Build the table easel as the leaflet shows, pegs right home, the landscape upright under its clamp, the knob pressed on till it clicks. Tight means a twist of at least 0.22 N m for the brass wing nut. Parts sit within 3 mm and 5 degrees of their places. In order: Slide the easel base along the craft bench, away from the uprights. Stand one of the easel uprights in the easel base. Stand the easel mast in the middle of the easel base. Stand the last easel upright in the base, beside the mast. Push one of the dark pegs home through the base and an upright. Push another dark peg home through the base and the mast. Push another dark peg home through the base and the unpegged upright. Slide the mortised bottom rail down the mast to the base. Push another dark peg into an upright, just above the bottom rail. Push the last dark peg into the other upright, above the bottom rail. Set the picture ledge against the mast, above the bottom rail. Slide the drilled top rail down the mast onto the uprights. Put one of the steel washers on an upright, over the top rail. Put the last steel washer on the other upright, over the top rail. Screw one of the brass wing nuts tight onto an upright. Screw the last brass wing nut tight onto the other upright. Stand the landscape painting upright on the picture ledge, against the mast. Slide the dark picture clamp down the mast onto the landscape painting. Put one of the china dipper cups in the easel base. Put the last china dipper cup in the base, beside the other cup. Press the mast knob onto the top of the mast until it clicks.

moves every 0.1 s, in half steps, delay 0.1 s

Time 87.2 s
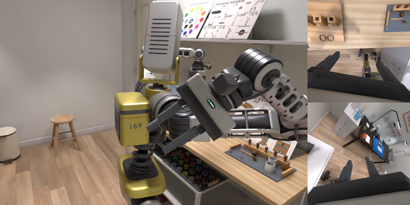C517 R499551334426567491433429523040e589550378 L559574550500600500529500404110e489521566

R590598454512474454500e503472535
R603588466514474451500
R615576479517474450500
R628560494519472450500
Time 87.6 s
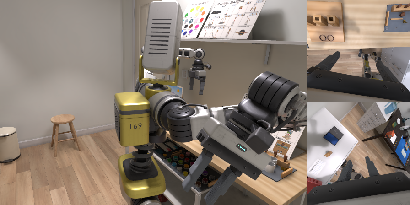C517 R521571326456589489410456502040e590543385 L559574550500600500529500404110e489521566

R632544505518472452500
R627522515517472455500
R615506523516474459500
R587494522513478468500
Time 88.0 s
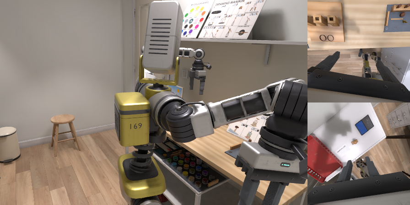C517 R548578329489599496403488479040e587534394 L559574550500600500529500404110e489521566

R561488518510484478500
R533492510506492487500
hold
R500498500499500498500
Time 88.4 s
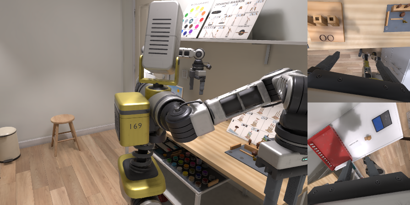C517 R557576331500600500404500471040e586530397 L559574550500600500529500404110e489521566

hold
hold
B500500503
B501500509
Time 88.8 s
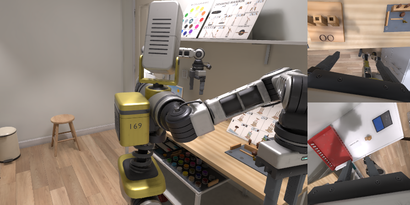C517 R557576331500600500404500471040e586530397 L559574550500600500529500404110e488521566

B501500517
B502500524
R501500502 B503500530
L498500501 B503500535
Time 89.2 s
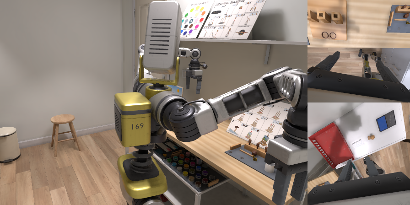C517 R566576336500600500406500465040e590530404 L552574555500600500536500407110e481521565

B503500541
R500500500 B504500548
B504500554
R502500502500498500500 B504501558
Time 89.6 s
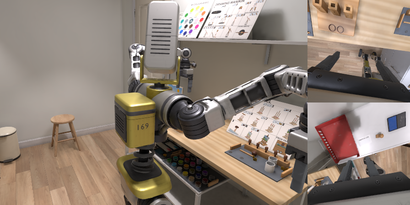C517 R582576349500600500413500452040e596530419 L537574563500600500549500413110e465521563

B505501562
B506500567
B506500571
L500500500 B506500574
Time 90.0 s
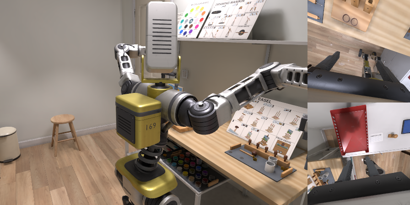C517 R603576371500600500425500434040e602530443 L515574571500600500566500424110e444521557

B506501577
B506501580
B506500582
R500500500 B506500582
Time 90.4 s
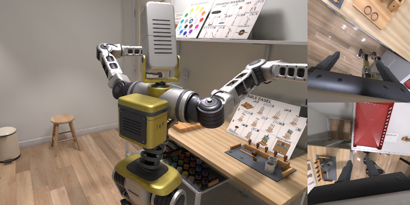C517 R620576401500600500443500418040e602530471 L486574574500600500582500443110e421521543

B507501583
B507501583
B507500583
R500500500 B506500582
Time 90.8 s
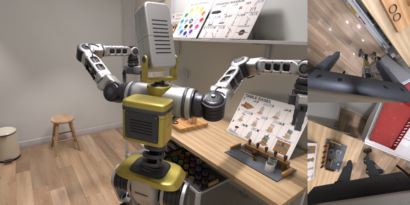C517 R630576437500600500466500406040e595530500 L457574571500600500594500465110e402521524

B506501581
B506501579
B506500576
B506500573
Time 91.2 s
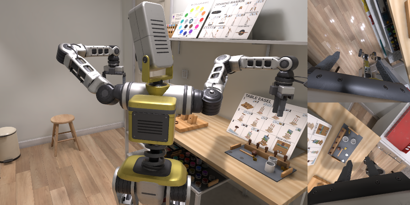C517 R631576472500600500489500401040e582530524 L430574560500600500599500489110e388521501

B506500569
B505500565
B505500561
R501500497 B504501556
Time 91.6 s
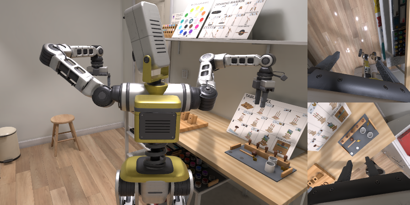C517 R625576501500600500510500400040e566530542 L411574546500600500600500509110e381521480

B504501551
B504500545
B503500539
B502500533
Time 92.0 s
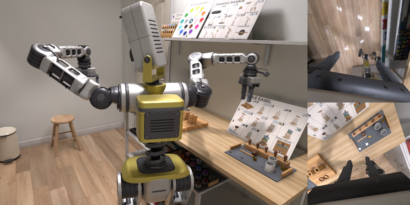C517 R617576520500600500524500403040e554530552 L399574535500600500597500523110e379521465

B502500527
L501500502 B502500520
R502500499 B501500513
B501500507
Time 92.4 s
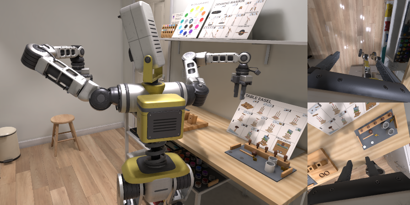C517 R613576528500600500530500405040e547530556 L395574529500600500596500530110e379521458

B504500504
B513500508
R499502503500502500500 B526500517
B539501525
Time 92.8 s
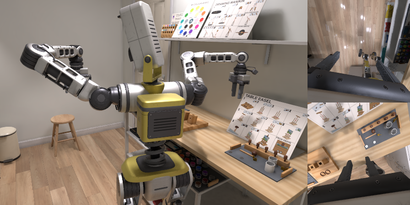C517 R610576536500600501532501405040e543530563 L391574531500600501595500532110e377521460

B549501531
B556502536
R499498502 L500500500 B561502539
B562502540
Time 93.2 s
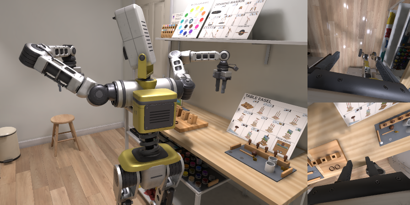C517 R593576570500600500542500409040e524530590 L376574542500600500591500542110e370521470

B561502539
L500500498 B556502536
B549502531
B540501525
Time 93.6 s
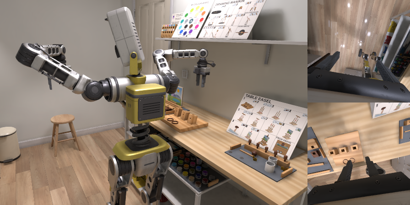C517 R571576604500600500552500414040e500530615 L359574552500600500585500552110e361521479

B528501519
R504500496 L502498500 B515500511
hold
L504498498
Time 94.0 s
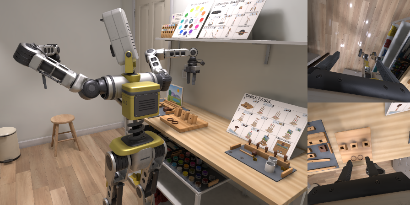C517 R563576614500600500555500416040e492530623 L353574554500600500583500555110e358521482

hold
hold
hold
hold
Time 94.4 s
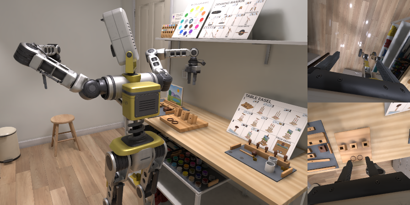C517 R564576614500600500555500416040e492530623 L353574554500600500583500555110e358521482

hold
E496501
E483503
E461505
E436508
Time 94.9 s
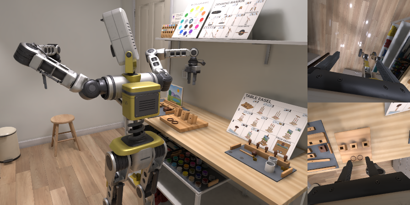C517 R563576614500600500555500416040e492530623 L353574554500600500583500555110e358521482

E410512
E387515
E366518
E349520
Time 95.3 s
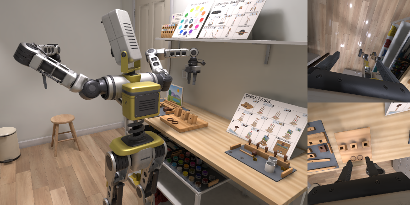C517 R563576614500600500555500416040e492530623 L353574554500600500583500555110e358521482

E336522
E327523
E324523
E326523
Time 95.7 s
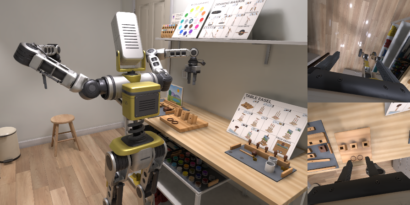C517 R563576614500600500555500416040e492530623 L353574554500600500583500555110e358521482

E333522
E344521
E359519
E379516
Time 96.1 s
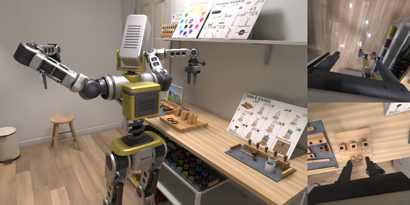C517 R563576614500600500555500416040e492530623 L353574554500600500583500555110e358521482

E402513
E428510
E455506
hold
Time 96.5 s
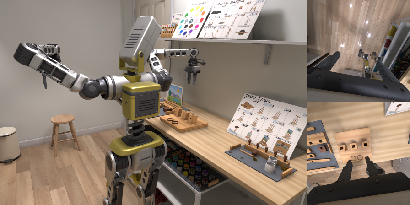C517 R563576614500600500555500416040e492530623 L353574554500600500583500555110e358521482

hold
hold
hold
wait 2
R496528504500502500528
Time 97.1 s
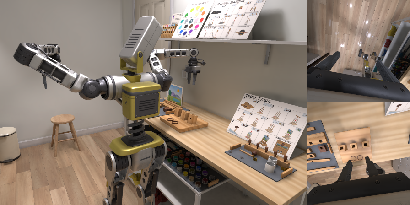C517 R563576614500600500555500416040e492530623 L353574554500600500583500555110e358521482

R492560509500504500500
R488588513500504500500
R486608515500506500500
R485618516500506500500
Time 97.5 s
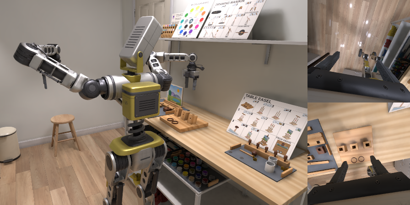C517 R561591616500600500552500415068e490538626 L353574554500600500583500555110e358521482

R484618517500506500500
R485608516
R488594516501504499500
R490574513
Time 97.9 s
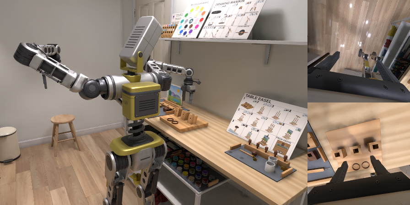C517 R558616620500600500549500413068e488550628 L353574554500600500583500555110e358521482

R493552507
R497526503
hold
hold
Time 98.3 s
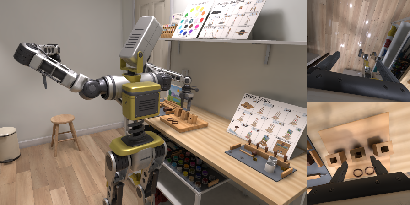C517 R557625621500600500548500412068e487553629 L353574554500600500583500555110e358521482

hold
hold
R500526500
R500552500
R501560499
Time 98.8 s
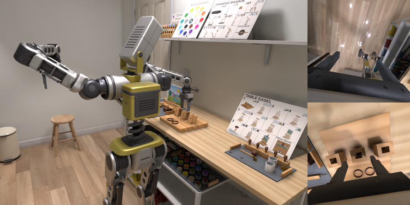C517 R557629621500600500548500412068e488556629 L353574554500600500583500555110e358521482

R501554499
R500540500
R500524500
R500510500
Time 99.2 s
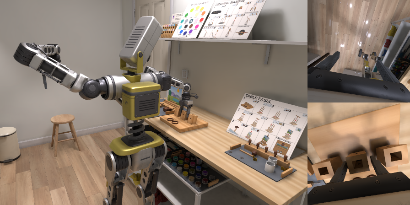C517 R557640621500600500548500412068e490561630 L353574554500600500583500555110e358521482

hold
hold
R499500499499500501460
R499500499499500501460
